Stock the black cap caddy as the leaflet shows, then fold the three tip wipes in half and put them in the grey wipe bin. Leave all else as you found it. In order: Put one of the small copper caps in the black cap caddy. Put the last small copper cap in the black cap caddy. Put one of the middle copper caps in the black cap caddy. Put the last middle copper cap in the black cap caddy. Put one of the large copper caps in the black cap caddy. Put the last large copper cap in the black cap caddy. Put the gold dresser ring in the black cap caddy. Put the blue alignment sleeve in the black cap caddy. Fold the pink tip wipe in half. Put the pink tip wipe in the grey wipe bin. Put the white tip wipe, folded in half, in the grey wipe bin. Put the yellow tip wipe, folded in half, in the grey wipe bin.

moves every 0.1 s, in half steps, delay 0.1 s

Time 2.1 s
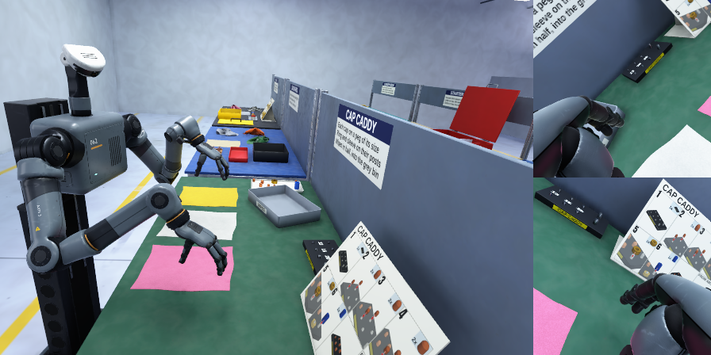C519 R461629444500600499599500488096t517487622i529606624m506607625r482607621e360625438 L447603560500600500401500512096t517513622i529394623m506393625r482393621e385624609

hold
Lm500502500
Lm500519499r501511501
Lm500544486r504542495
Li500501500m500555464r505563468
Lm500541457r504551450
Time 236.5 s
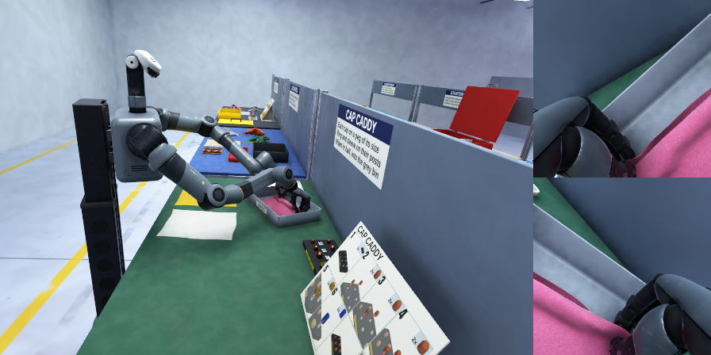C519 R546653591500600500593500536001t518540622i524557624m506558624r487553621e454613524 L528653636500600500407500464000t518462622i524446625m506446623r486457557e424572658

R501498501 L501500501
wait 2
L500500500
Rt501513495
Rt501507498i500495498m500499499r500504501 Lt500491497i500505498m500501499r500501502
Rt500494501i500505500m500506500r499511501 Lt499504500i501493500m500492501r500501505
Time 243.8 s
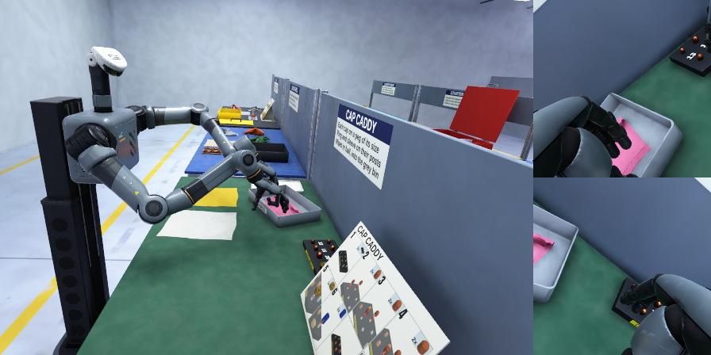C519 R508623530500600501600500507096t517492623i529605624m506605624r487540567e412612489 L505623578500600500400500493031t517477623i526430625m506430624r487460567e418555641

R465500502t500515502i500495502m500494501r500500498 L466500503t500517500i502484500m500483500
R448500504500502500500t500502500i500496500m500495500r500500499 L449500506500502500500t500518500i502483500m500483500
R434502504i500497499m500497499 L436500507t500515500i501486500m500486500
R425504504500502500500m500497500r500500501 L428502507500502500500e473490538
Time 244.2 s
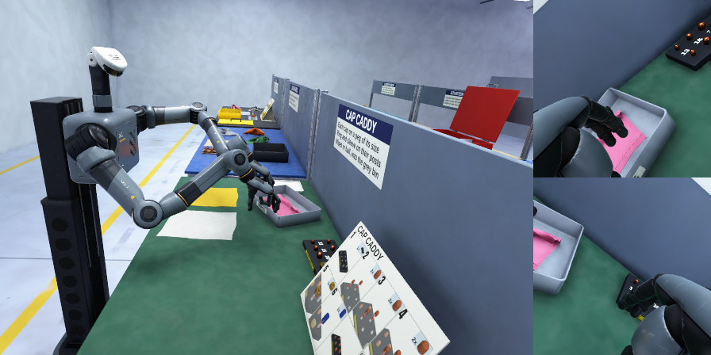C519 R499623530500600501600500506079t517502624i528596626m506598625r487540566e407616487 L496624579500600500400500494070t517496624i528410625m506410625r487460567e415554646

R421506506t500502500i500502500m500498500 L425506507e472488537
R421508506499502501500t500499500i500499500 L425508507500502500500
R422510504499502501500 L425510507500502500500
R422510504500504500500 L425512507500502500500
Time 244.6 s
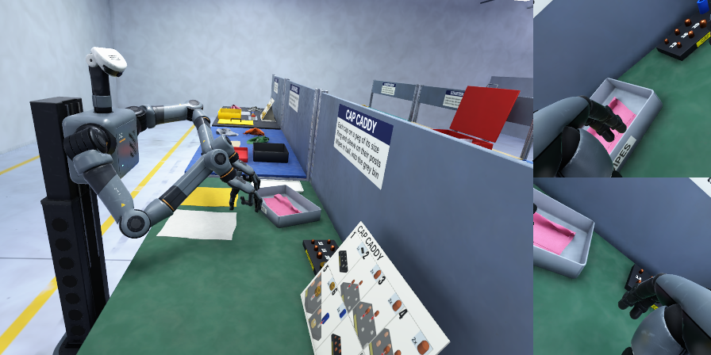C519 R482625531501600500600499505081t517499624i528596625m506596625r487540567e397624485 L480625581501600500400501495082t517503623i528404625m506404625r487460567e409552654

R424512506 L425514507
R424514506499502501500 L426516506499502501500e473500527
R425522504 L429522506
R429530506 L431530507501502501500
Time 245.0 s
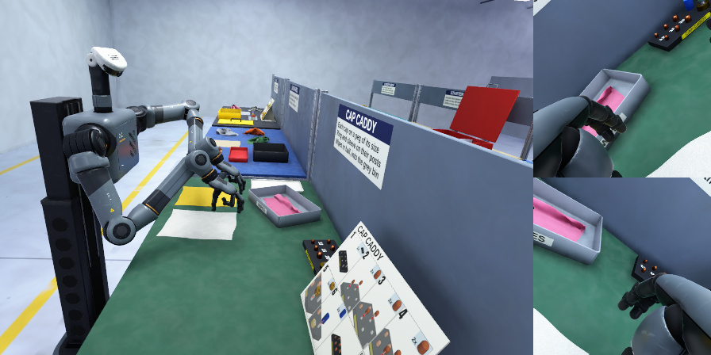C519 R465628532502600500600498503082t516498624i528596625m506596625r487540567e385629483 L463628582502600499400501496082t517503623i528404625m506404625r487460567e402553661

R432536506 L434538507
R434542507e436510476 L438542506
R438546506500502500500 L441546503500502500500
R442550504 L442550504e490528510
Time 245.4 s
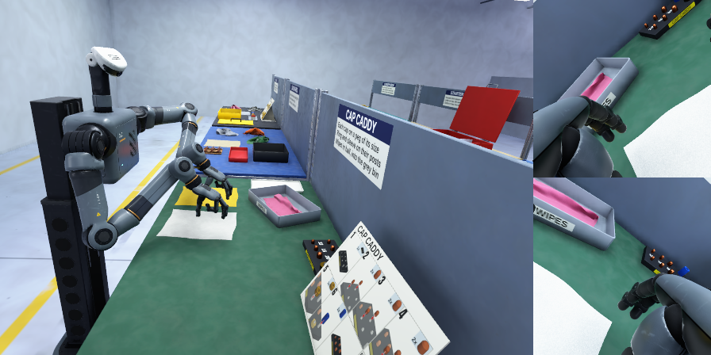C519 R450636534501600500600499503082t516498624i528596625m506596625r487540567e371633478 L449637583501600500400501497082t517503623i528404625m506404625r487460567e398558665

R449548506 L449548506e492526506
R456542504 L459542504e493526504
R470530504 L469530503
R482520504 L482518501
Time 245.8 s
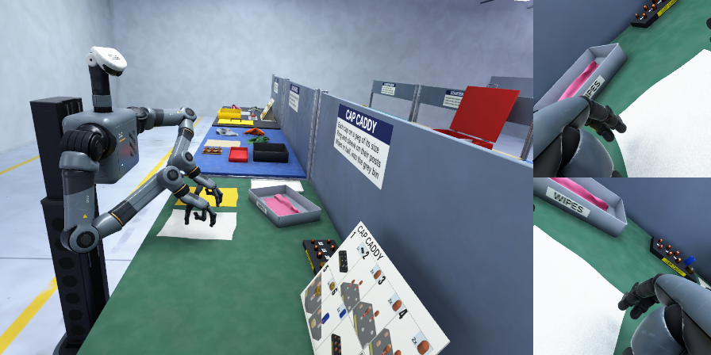C519 R439646535501600500600499502082t516498624i528596625m506596625r487540567e358633474 L438646584502600500400502498082t517503623i528404625m506404625r487460567e396564667

R490510501 L492510500
hold
hold
hold
R500502500 L500502500
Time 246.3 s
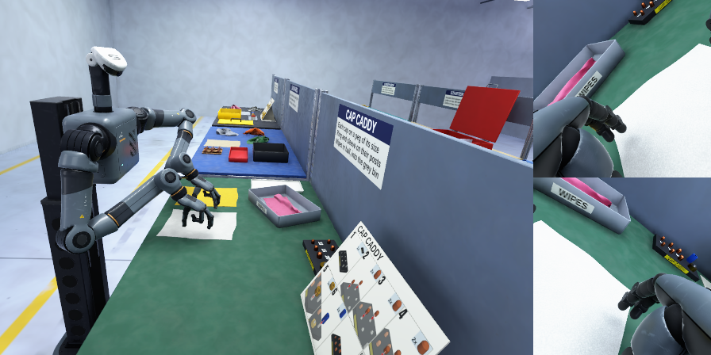C519 R437648535501600500600499502082t516498624i528596625m506596625r487540567e355632473 L437648584501600500400501498082t517503623i528404625m506404625r487460567e395566667

R500508500 L500506500
R500516500 L500514500
R499520499 L503520500
R497524500501502501500 L503524500501502501500
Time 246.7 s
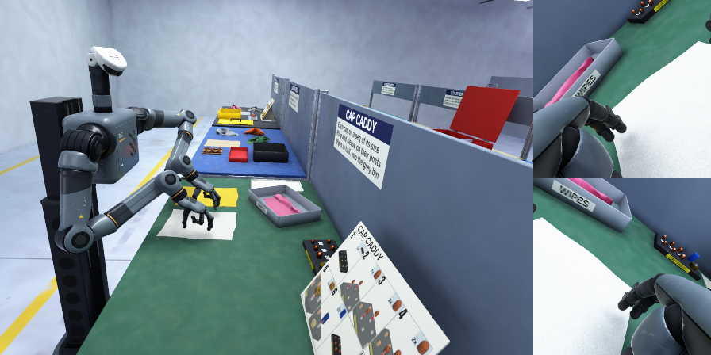C519 R437650535501600500600499502082t516498624i528596625m506596625r487540567e354632473 L437650584501600500400501498082t517503623i528404625m506404625r487460567e395567667

R497528500 L501526501
R497528500 L501524501499500501500
R497522500 L501520499499500501500
R500516500 L501514499
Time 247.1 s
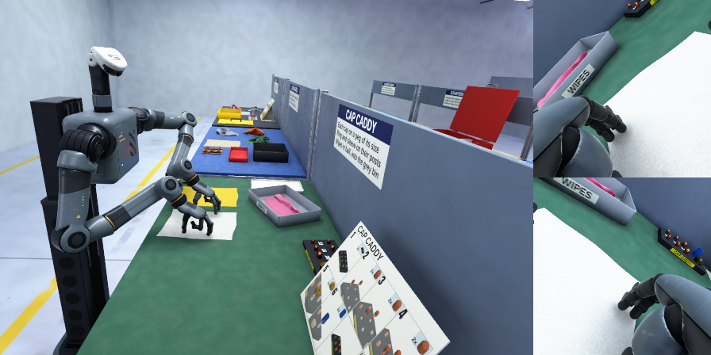C519 R437656535500600500600500501082t516498624i528596625m506596625r487540567e352632472 L437656584500600500400500499082t517503623i528404625m506404625r487460567e396570666

R500510500 L500508500
hold
L500506500
hold
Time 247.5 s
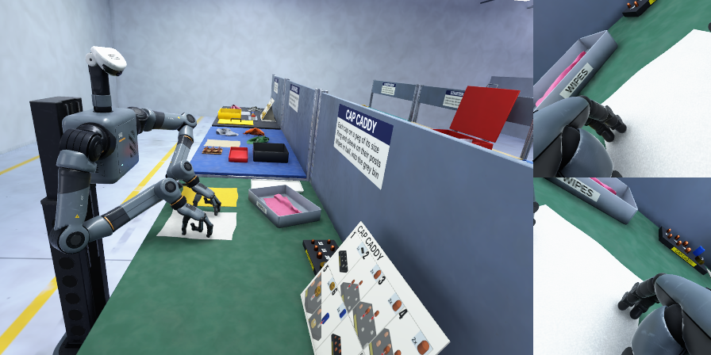C519 R437658535501600500600499501082t516498624i528596625m506596625r487540567e351632472 L437657584501600500400501499082t517503623i528404625m506404624r487460567e396571666

hold
R500504500 Lm500499501
R500506500
Rt501499499m500499500 Lm500498501
R499506499500500503500
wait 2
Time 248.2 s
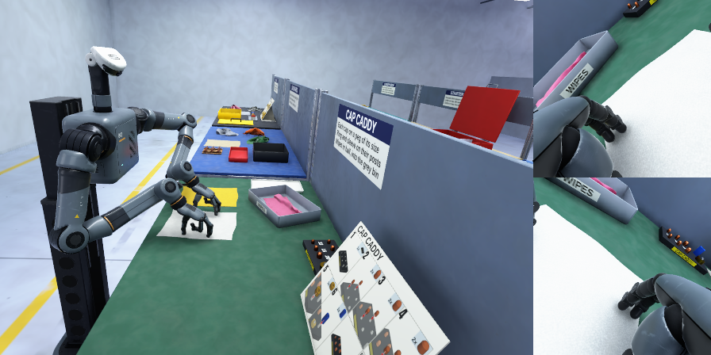C519 R437658535501600501600499501083t517497623i528596625m506597624r487540567e351632472 L437657584501600500400501499082t517503623i528404625m506405625r487460567e396571665

Rt500505500i500497500m500496500 Lt500497500i500501499m500502500
Rt500511501i499492500m500491501 Lt500491500i499506499m500508500
Rt499513501i499488500m500487501 Lt500488500i499511500m500512500
Rt500507501i499490500m500496501 Lt500489500i499511500m500512500
Rt500505500i500495500m500501500 Li500504500m500506500r500500499
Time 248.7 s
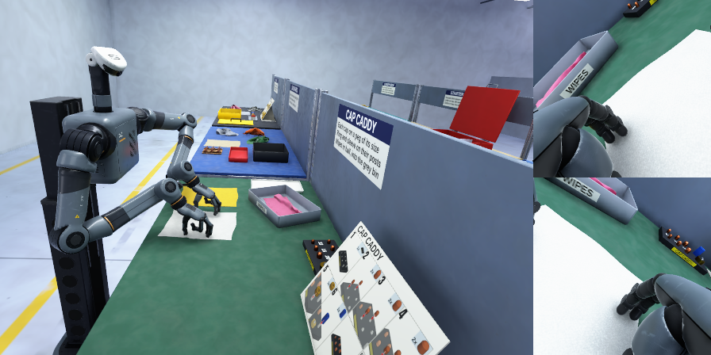C519 R437658535501600501600499501068t517505624i527586625m506593625r487540567e351632472 L438657584501600500400501499068t517495623i527413625m506408624r487460567e396571665

Ri500498500 Lt501485500i500506500m500509500r500500497
R500506500 Lt501479498i499509500m500513499
Rt500504500 Lt501480498r500500497
Ri500498500m500497500 Lt501483497i499509499m500512498r500500497
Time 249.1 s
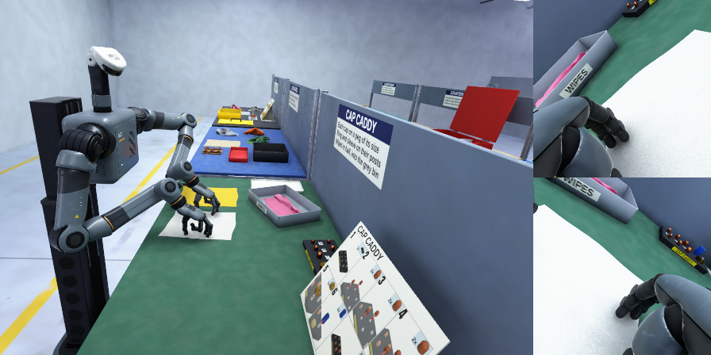C519 R437658535501600500600499501066t517507624i527583625m506595624r487540567e351632472 L437657584501600500400501499045t517480623i526421625m506418624r487460564e396571665

Rt501512500i500494500m500494501r500500498 Lt500494499i499509499m500508499r500500497
Rt501520499i499491499m500490500r500500497 Lt499517502i500495500m500495501r500500504
R500506500t501522498i499490499m500489500 Li501493500m500492502
Rt501518497i499492499m500488499r500500497 Li501492500
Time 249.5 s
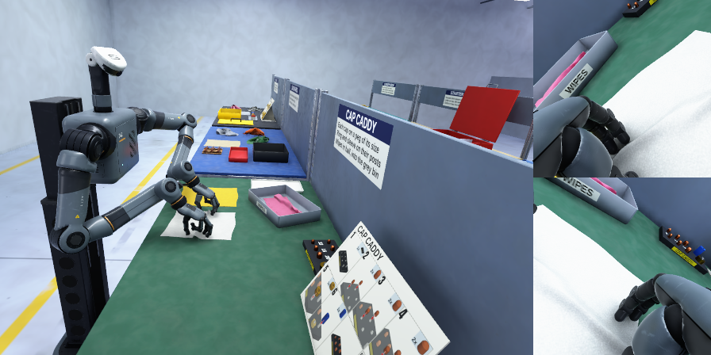C519 R437658535501600501600499501051t517516624i526575624m506591624r487540565e351632472 L438657584501600500400501499039t517478623i526423624m506423624r487460564e396571665

Ri499493499m500490499r500500497 Lt500510500i501494500m500496501
Rt500502500i500496500r500500497 Lt500509500m500496501
Rt499487502i500505501m500494501r500500499 Lt500509500m500495501
R500500500500500500500t499482502i501514501m500497501r500500505 L500500500500500500500
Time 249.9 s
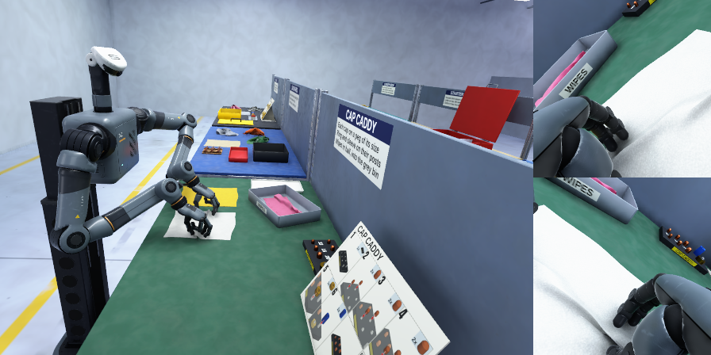C519 R437658535501600500600499501030t518529622i525568624m506583624r487540561e351632472 L437657584500600500400500499054t517489623i527417624m506421624r487460566e396571665

Rt499483501 Lm500494501
Rt500487500 Lt500499500i500501500
Rt500491500 Lt500497500i500502500
Rt500494500 Lt500496500i500503500
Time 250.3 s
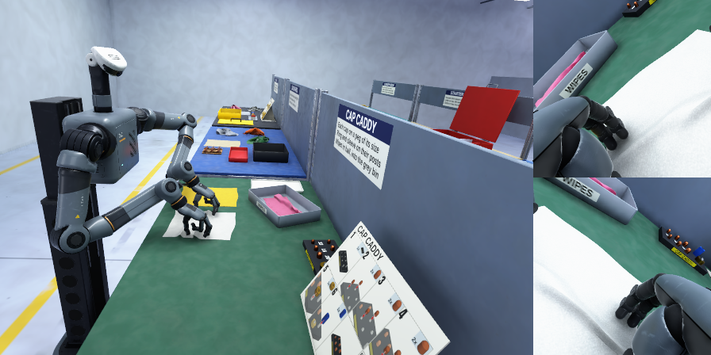C519 R437658535501600500600499501055t517511623i527581624m506582625r487540566e351632472 L437657584501600500400501499059t517492623i527416624m506418624r487460566e396571666

Rt500500501
Rt500503500
Ri500499500m500498500 Li500501500m500498501
R500504500t500506500i499495500m500495500 L503504500t500495500i500505500m500504500
R503508500t500506500 L503506500m500505500
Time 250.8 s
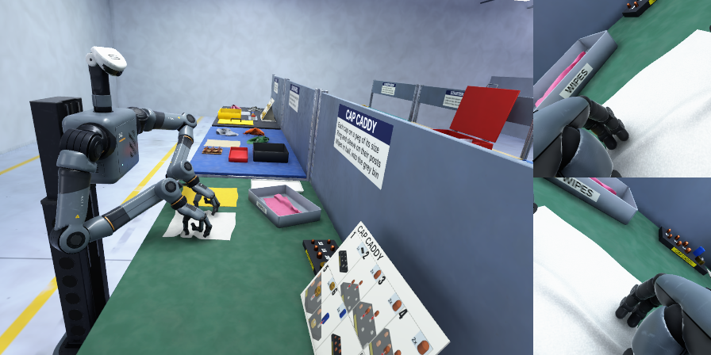C519 R437658535501600500600499501056t517510623i527581624m506582625r487540566e351632472 L437657584501600500400501499054t517489623i527419624m506418625r487460566e396571665

Ri500495500 L503508500t500495500i500505500m500505500
R504508499t500501500i500496500m500501500 L503508500t500496500i500505500m500505500
R506508500i500496500 L506508500t499500500i500505500
R508508500i500496500 L506508500t499500500i500505500m500505500
